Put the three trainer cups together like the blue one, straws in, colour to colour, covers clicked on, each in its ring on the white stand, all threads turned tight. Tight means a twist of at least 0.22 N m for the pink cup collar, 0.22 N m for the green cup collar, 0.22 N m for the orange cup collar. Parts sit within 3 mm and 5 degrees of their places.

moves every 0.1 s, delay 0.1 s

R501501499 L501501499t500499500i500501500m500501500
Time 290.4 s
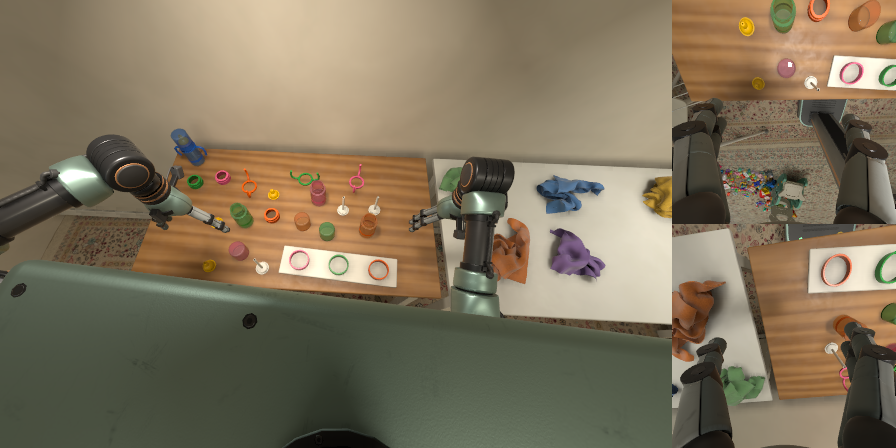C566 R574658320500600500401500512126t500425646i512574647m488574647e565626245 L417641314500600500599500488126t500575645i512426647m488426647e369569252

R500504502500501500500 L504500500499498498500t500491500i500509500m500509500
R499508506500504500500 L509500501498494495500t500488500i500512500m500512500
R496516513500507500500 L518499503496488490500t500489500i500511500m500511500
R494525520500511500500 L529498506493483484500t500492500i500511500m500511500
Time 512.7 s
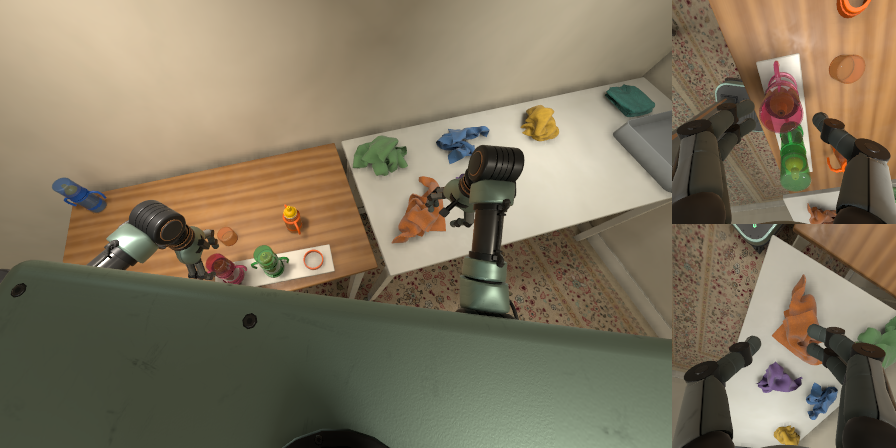C566 R577655329499600507431494572051t500465645i512533646m488534646e570624250 L417670302500600499501501600064t500541645i512460647m488460647e382595233

L466495527502462502500
L459499532502457502500
L456502534503456501500
L455505533505457501500
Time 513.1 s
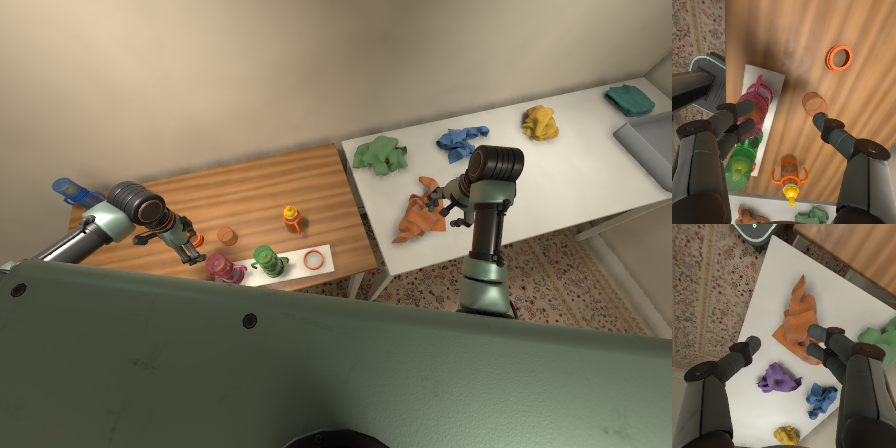C566 R577655329499600507431494572051t500465645i512533646m488534646e570624250 L403667312498600501451498587065t500541645i512459647m488459647e376587241

L457511529506460501500
L458519526505461501500
L462529523505462500500
L468538519504462499500
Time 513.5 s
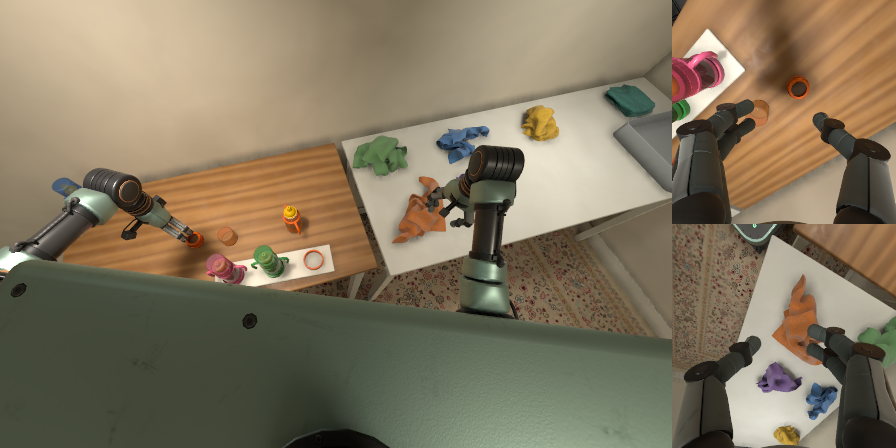C566 R577655329499600507431494572051t500465645i512533646m488534646e570624250 L384671326496600505410494543065t500541645i512459647m488459647e378591247

L479546513501462498500
L490550507499464497500
L501548503498469497500
L508541500497475497500
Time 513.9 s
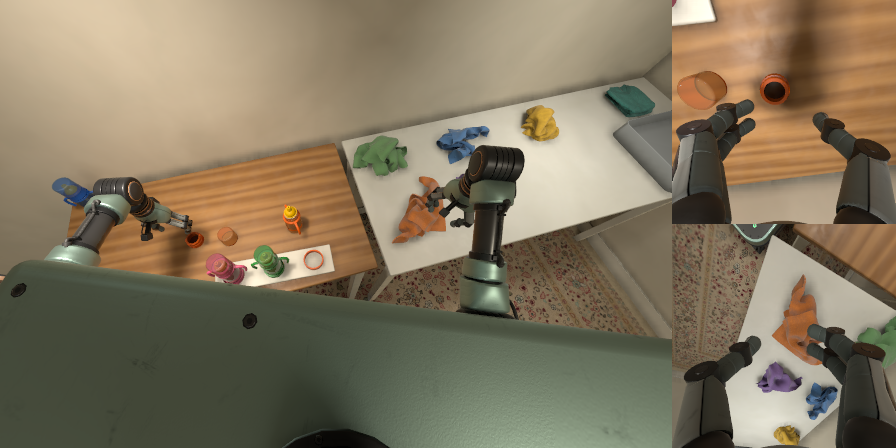C566 R577655329499600507431494572051t500465645i512533646m488534646e570624250 L374690332497600504401497488065t500541645i512459647m488459647e391605256

L511531499497482498500
L509519498498490499500
L505510498499495499500
hold
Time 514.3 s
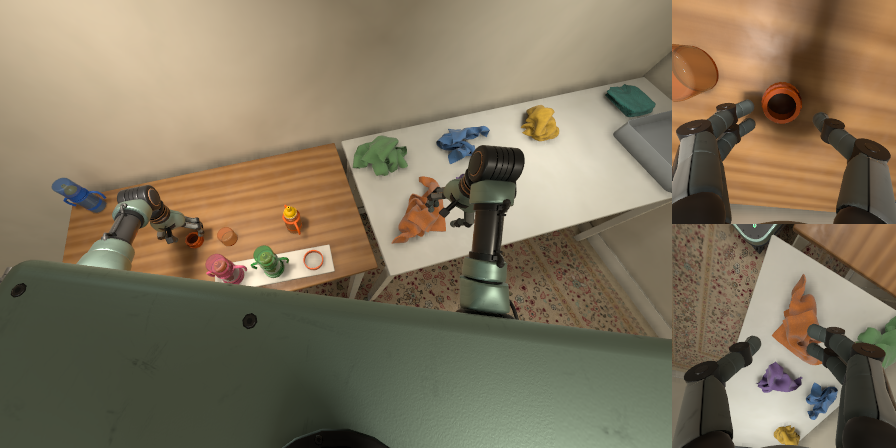C566 R577655328499600507431494572051t500465645i512533646m488534646e570624250 L377703332500600500408500461065t500541645i512459647m488459647e400610265

hold
hold
L501503499501501501500
L501507499
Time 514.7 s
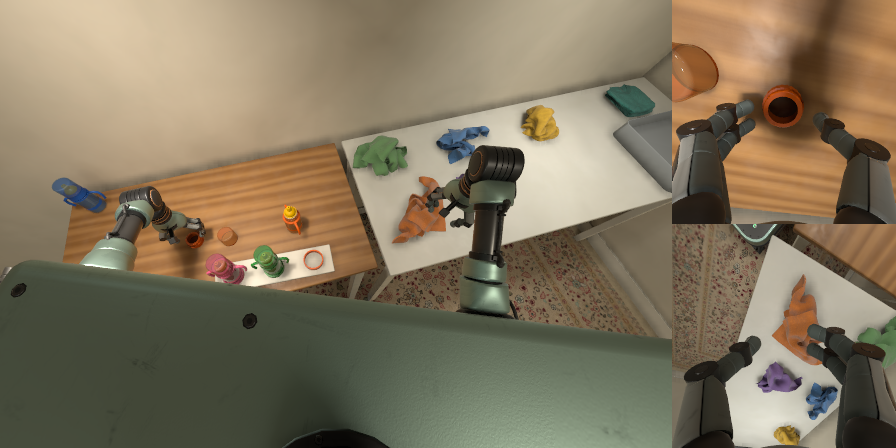C566 R577655329499600507431494572051t500465645i512533646m488534646e570624250 L377704332500600499409500460065t500541645i512459647m488459647e401610266

L501513499
L500516500t500496501i500504500m500504500
L501516500t500489501i500512500m500512500
L501512500t500494500i500504500m500504500
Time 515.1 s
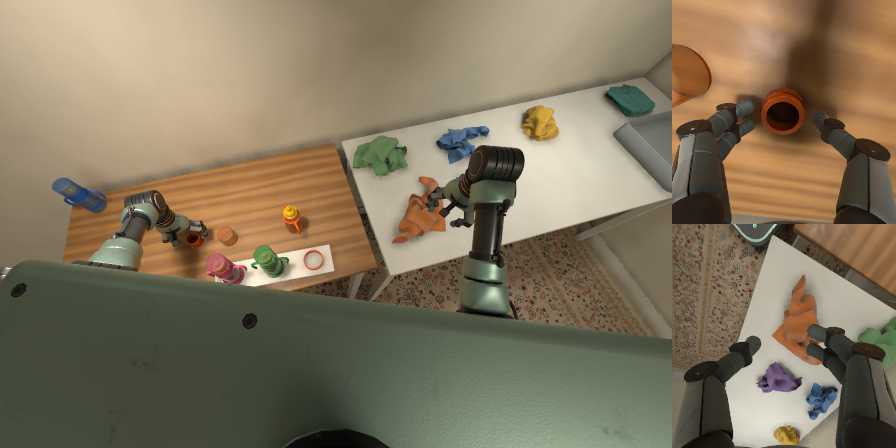C566 R577655329499600507431494572051t500465645i512533646m488534646e570624250 L377709332500600500408500460061t500539646i512461647m488461647e404611270

Lt500498500i500502500m500502500
L500502499t500496499i500503499m500503499
Lt500487497i500511498m500511498
Lt500479494i500517496m500517496
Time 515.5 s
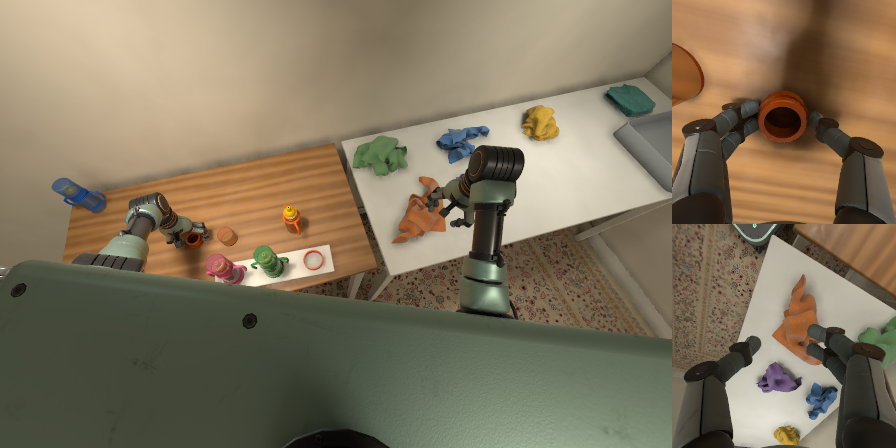C566 R577655329499600507431494572051t500465645i512533646m488534646e570624250 L377711332500600500408500460051t500534646i512466647m488466647e405611271

Lt500477493i500518496m500518496
Lm500518496
hold
L501497500500499500500
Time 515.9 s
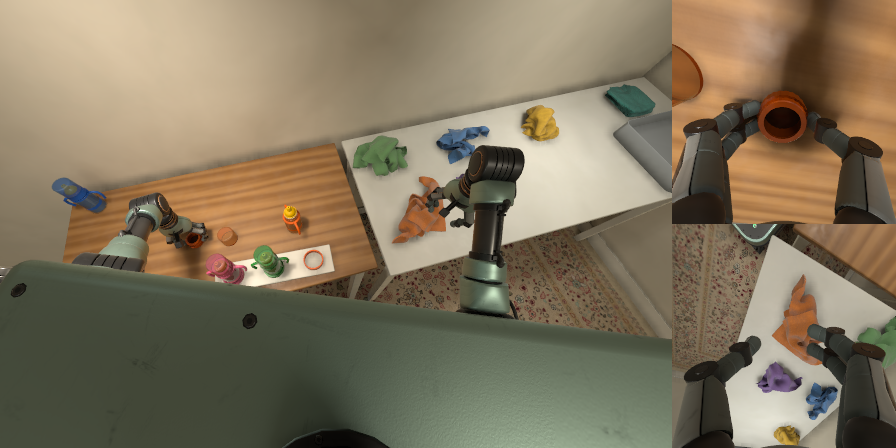C566 R577655329499600507431494572051t500465645i512533646m488534646e570624250 L377712332500600500408500460047t500532645i512467646m488468646e405611271

L501493500500497500500
L502489501500491500500
L505486502500485500500
L508485503501476500500
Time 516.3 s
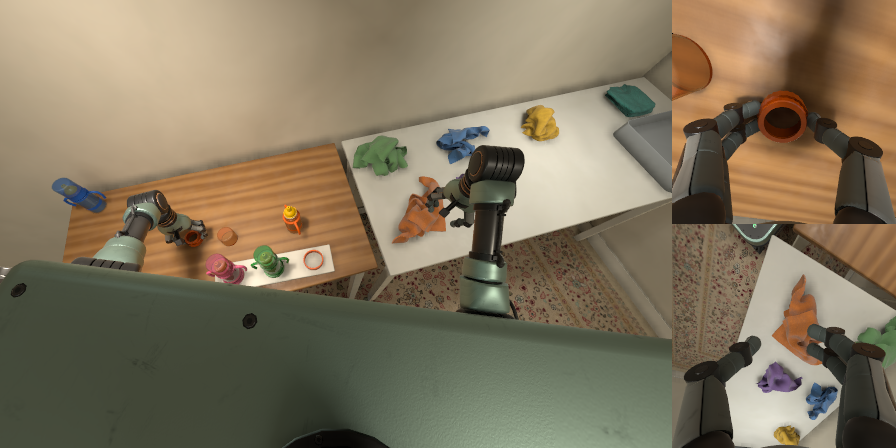C566 R577655329499600507431494572051t500465645i512533646m488534646e570624250 L378708333500600500412500452047t500532645i512467646m488468646e404611269

L510484504501467499500
L512486504500462499500
L513487505500460499500
L514487505500458499500
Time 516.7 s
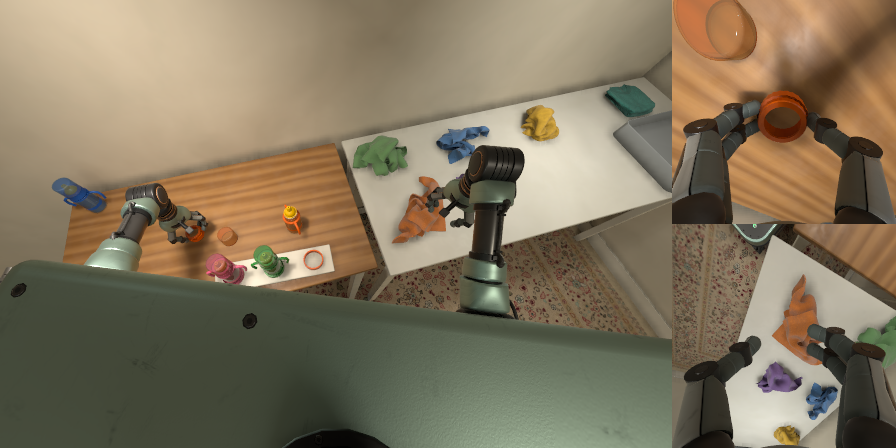C566 R577655329499600507431494572051t500465645i512533646m488534646e570624250 L382702335500600501444501417047t500532645i512467646m488468646e402611265

L513486504499458499500
L513486502499458499500
L514486501500457499500
L514486501500457499500
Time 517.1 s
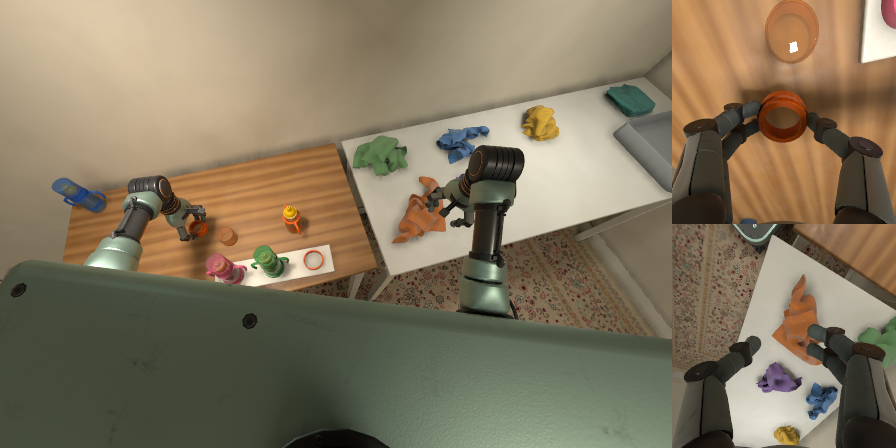C566 R577655329499600507431494572051t500465645i512533646m488534646e570624250 L388695336501600500510500401047t500532645i512467646m488468646e401611262

L514486501499458499500
L514486500499458500500
L515486499499457500500
L515486498499458500500
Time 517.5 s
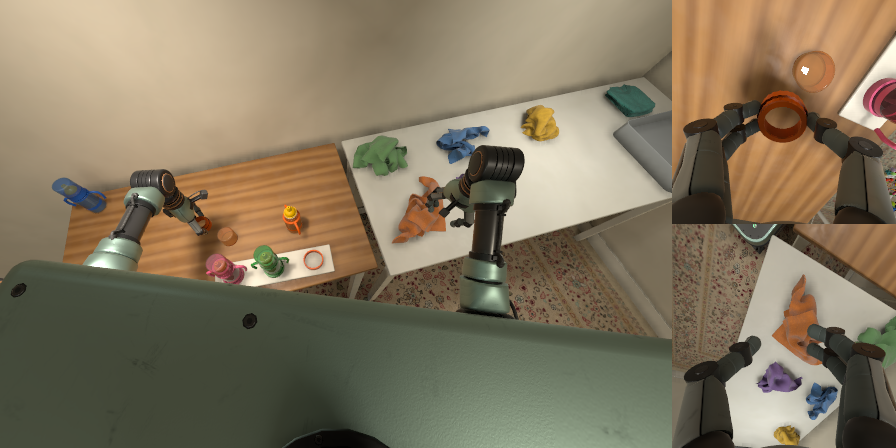C566 R577655329499600507431494572051t500465645i512533646m488534646e570624250 L394689337501600500566499425047t500532645i512467646m488468646e401611260

L514486498499458499500
L514486497499458499500
L514485497499458500500
L515485496499458500500
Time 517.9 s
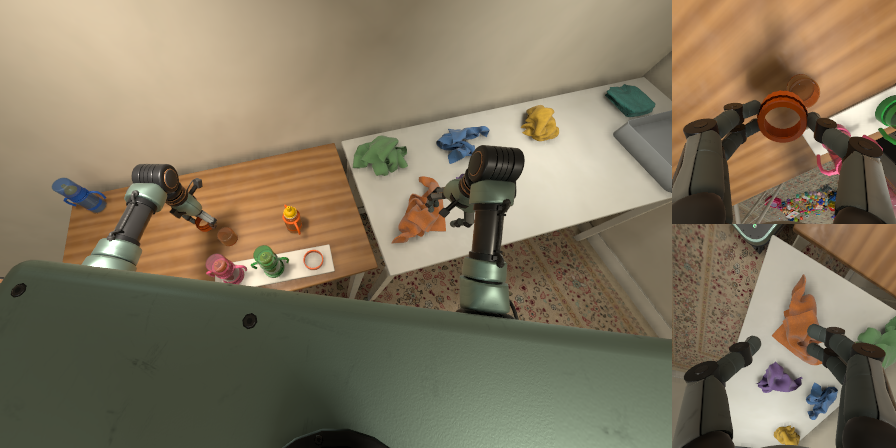C566 R577655329499600507431494572051t500465645i512533646m488534646e570624250 L400682336502600500597498477047t500532645i512467646m488468646e400611258

L514486495499458500500
L514486494499458500500
L514485495500458501500
L514485494500458501500
